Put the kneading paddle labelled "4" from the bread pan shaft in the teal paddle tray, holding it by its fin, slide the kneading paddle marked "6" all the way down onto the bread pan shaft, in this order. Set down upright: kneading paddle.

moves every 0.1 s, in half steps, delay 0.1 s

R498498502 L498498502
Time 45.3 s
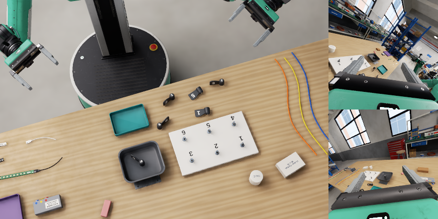C565 R382819430573507432432510428110e323898504 L550820468433507426431457558110e548877567

L492500498502498498500
L484504491504496499492
L466514475511490498500
L447524459517482495493
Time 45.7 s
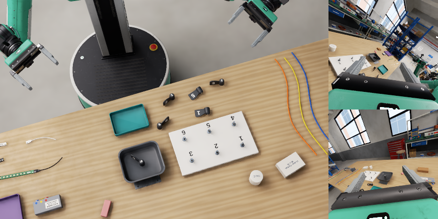C565 R382819430573507432432510428110e323898503 L548821466435509425429456555102e548877567

L431532447524476495500
L424536440525474495494
L423538438526472493500e525468497
L421540437528472493493e532458484
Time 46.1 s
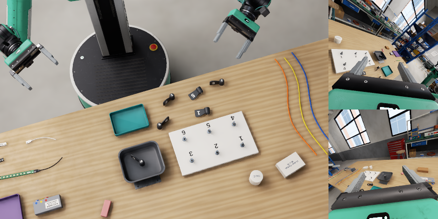C565 R382819430573507432432510428110e323898503 L534828454449525418420451535089e550874570

L420538439528472493500e535450466
L420538439528472493493e532450443
L422538442528472493500e518466418
L424538442528472493493e497486391
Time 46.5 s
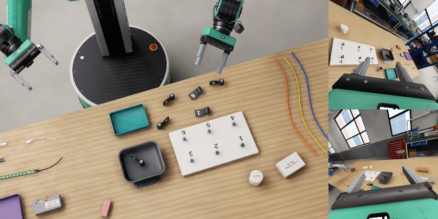C565 R382819430573507432432510428110e323898504 L518837441467544416413451509075e556865564

L424538440528472493500e475506373
L422538440527472495493
L420538441527472495500
L420536443528472493493
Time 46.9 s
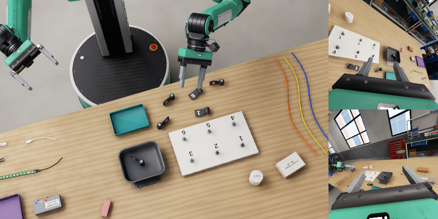C565 R382819430573507432432510428110e323898503 L502846428485561422413455481061e552865539

L422536443528472493500
L421536445528474493493
L419536445528474493500e431466386
L419534447526472493493e446438395
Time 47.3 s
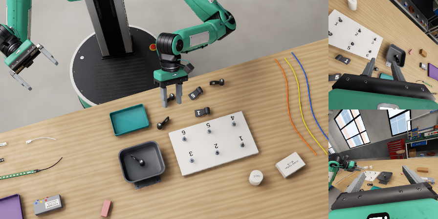C565 R382819430573507432431510428110e323898503 L486854416502576435417465457047e536866512

L423534448526472493500e447422400
L423536448528474493493e438420404
L423534448527474495500e427418408
L421534447527474495494e411418413
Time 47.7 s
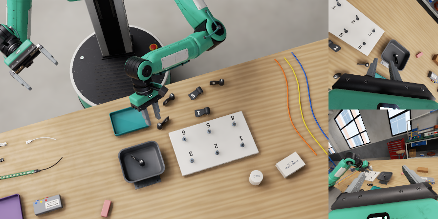C565 R382819430573507432432510428110e323898504 L469862404518587454426481435033e524851491

L423536448527474495500e402416421
L430540451525474495500e389438435
L447544457519480498500e397470455
L464550464510490500500e421500476
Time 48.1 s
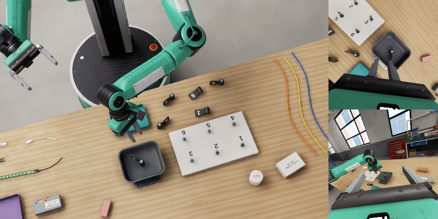C565 R382819430573507432432510428110e323898503 L454870393529592475440498420027e505835474

L483546474504496501500
L493538484
L499524494
L500510498
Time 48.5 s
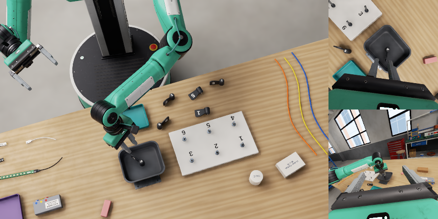C565 R381819430573507432432510428110e323898503 L451879387531593480443501418027e493835471

hold
hold
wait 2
L501498504
hold
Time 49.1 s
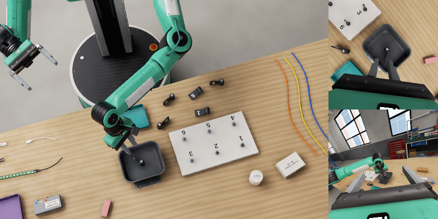C565 R381819430573507432432510428110e322898504 L450880387530593479443500418027e492836471

L503496505
hold
hold
hold
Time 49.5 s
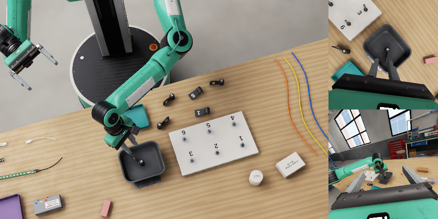C565 R382819430573507432432510428110e322898504 L451879387530593479443500418027e493836471

L499508496500498500500
L498522487500496500500
L500538482500496502500
L506548479500496502500
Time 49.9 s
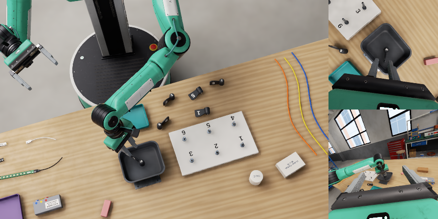C565 R382819430573507432432510428110e323898504 L450883385530593480444500417027e491837471

L511548484
L514542491498498500500
L511528496
L506516499
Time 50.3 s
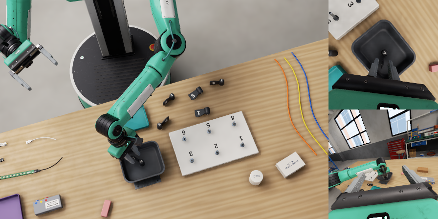C565 R382819430573507432432510428110e323898503 L452893382530593480446500416027e487840471

hold
L502500502
L502498502500500500487
hold
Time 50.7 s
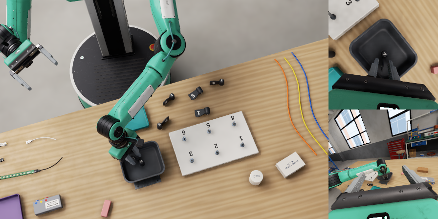C565 R381819430573507432432510428110e323898504 L453894381530593480446500416027e487840471

hold
hold
L502498502500500500486
hold
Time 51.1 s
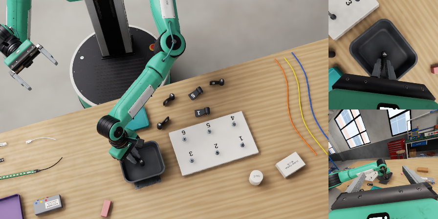C565 R381819430573507432432510428110e322898504 L453894381530593480446500416005e487840471

hold
hold
L502488502
L502478502
L502470502
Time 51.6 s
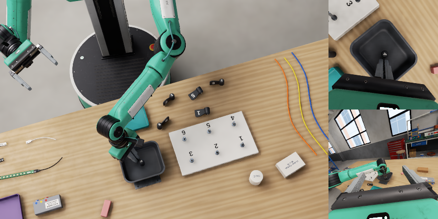C565 R382819430573507432432510428110e322898504 L453893381530593480446500416003e487840471

L501464504
L499452506500508500500
L498442510500516500500
L496438530500536500500
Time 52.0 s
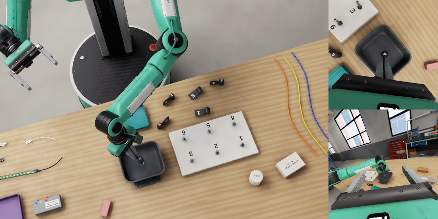C565 R381819430573507432432510428110e322898504 L453885382530593479442500418003e489837471

L491442555500554500500
L490466582500560500500
L484492599500558500500
L481508604500558500500
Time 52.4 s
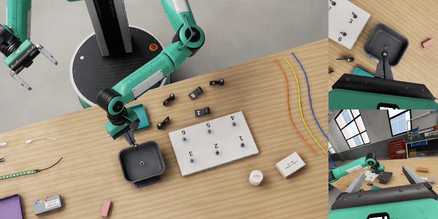C565 R382819430573507432432510428110e322898504 L450876394521593469417500444003e504836474

L481512606500558500500
L481516604502558500500
L482524600502556500500
L486538581502538500500
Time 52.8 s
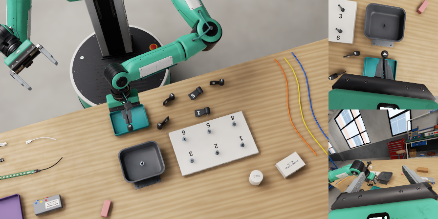C565 R382819430573507432432510428110e322898504 L446878415507593463402500483003e520840483

L490548559500518500500
L493544535500506500500
L498534520
L500516508
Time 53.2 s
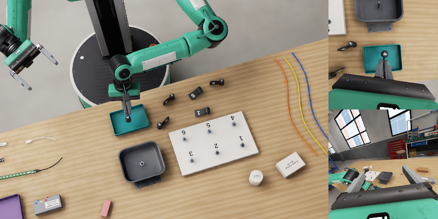C565 R382819430573507432432510428110e323898503 L444887426502593462400500495003e526845489

hold
L500498502
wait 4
L498498500
hold
hold
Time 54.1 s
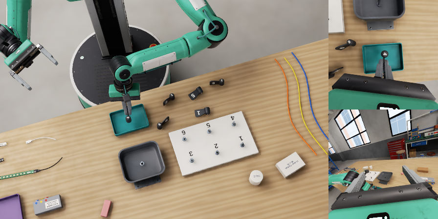C565 R382819430573507432432510428110e323898503 L444889426502593463400500495003e526847490

hold
hold
L502502502
L502508502
L500512502
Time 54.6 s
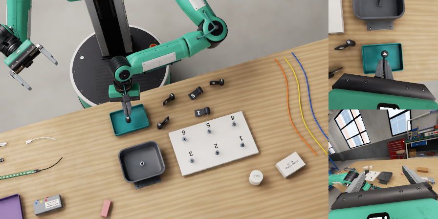C565 R382819430573507432432510428110e323898503 L444889426502593463400500495003e526847489

L500510502
L500510502
L502510502
L502510502
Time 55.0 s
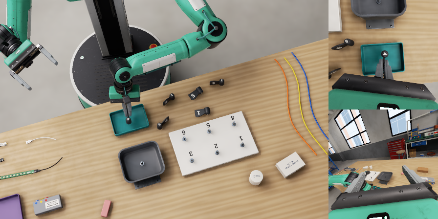C565 R382819430573507432432510428110e323898503 L444892426502593463400500495003e526848490

L500510502
L499510504
L499510504
L500510502
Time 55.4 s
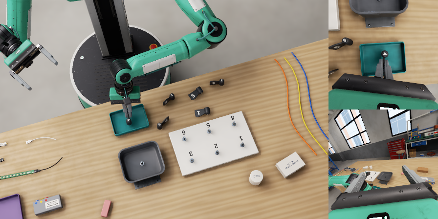C565 R382819430573507432432510428110e323898503 L444894426502593463400500495003e525849490

L500510502
L502506502
L502504502
hold
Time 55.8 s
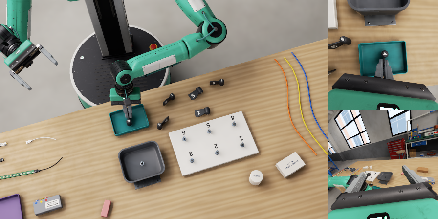C565 R382819430573507432432510428110e323898503 L444896426502593463400500495003e525850491

L500502502
L500502500
L500504500
L500498502
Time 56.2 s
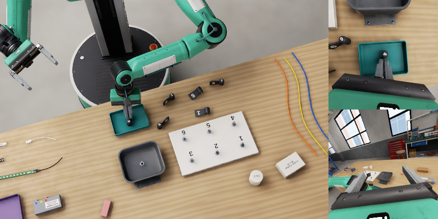C565 R382819430573507432432510428110e323898503 L444897426502593462400500495003e525851491

hold
hold
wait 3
L502498502500500500523
hold
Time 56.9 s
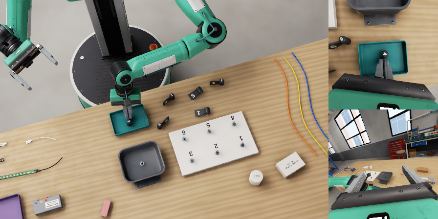C565 R382819430573507432432510428110e323898503 L444897426502593463400500495003e525851491

hold
hold
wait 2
L500488502
L500474502
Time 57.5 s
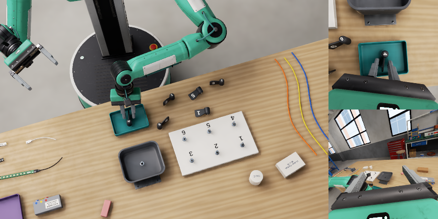C565 R382819430573507432432510428110e323898503 L444897426502593463400500495026e525851491

L502454500500506500500
L510442500500514500500
L531442498500532500500
L556450497500548500500
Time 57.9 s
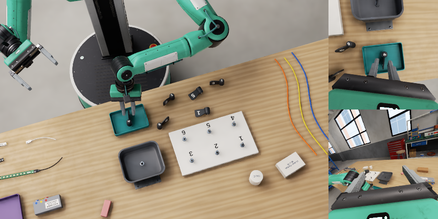C565 R382819430573507432432510428110e323898503 L446888426499593463400500502026e527847490

L582470496502556500500
L595488495502558500500
L600498491500558500500
L595502493500556500500
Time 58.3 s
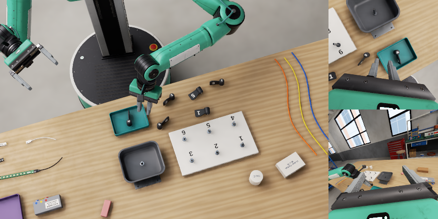C565 R382819430573507432432510428110e323898504 L463882425485593467409500541026e541840500

L585510495500552498500
L570516498500546500500
L549518500500534500500
L529514500500522500500
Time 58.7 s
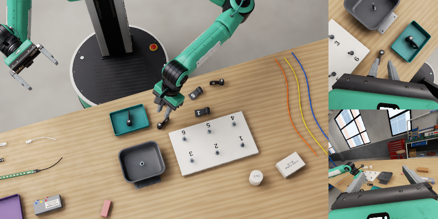C565 R382819430573507432432510428110e322898504 L479885423474593474429500570026e551837510

L512508500
hold
hold
hold
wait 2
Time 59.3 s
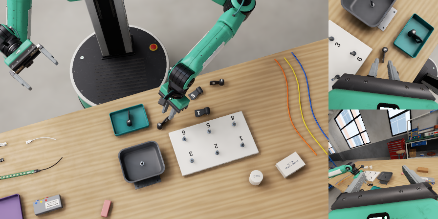C565 R382819430573507432432510428110e323898503 L482887423473593476434500575026e552837512

L497498504
hold
L498498502
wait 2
L496506501
L492518498500500498500
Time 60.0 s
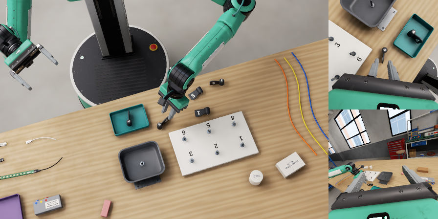C565 R382819430573507432432510428110e323898503 L482887423473593476434500575026e552838512

L489532496
L485540491
L485538491
L489528494
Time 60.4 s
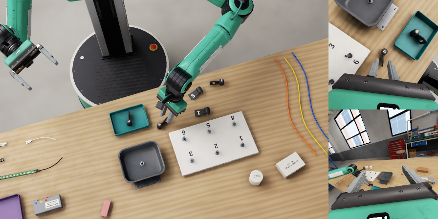C565 R382819430573507432432510428110e323898503 L480893422474594477434500575026e550840510

L495518497
L496510499
L498504502
hold
